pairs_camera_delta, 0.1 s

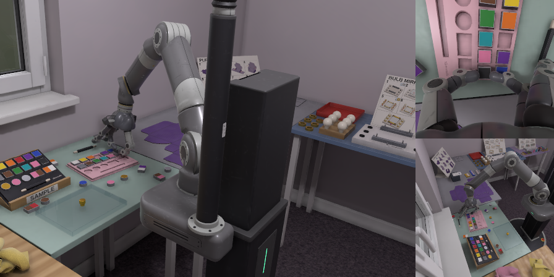R -371 51 1699, -23 93 29, -75 -35 55, 19, tips 0 -23 158, 30 115 165, 0 20 160, -30 117 162. Base. Camera 756, 7 -92 -39

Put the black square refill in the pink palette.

position x=+0 y=+6 z=+1 grip=-3 thumb thumb_x=+0 thumb_y=+1 thumb_z=-1 index index_x=+0 index_y=+6 index_z=-6 middle middle_x=+0 middle_y=-2 middle_z=-1 ring ring_x=+0 ring_y=+0 ring_z=+0 | base forward=+0 left=+0 turn_left=+0.0
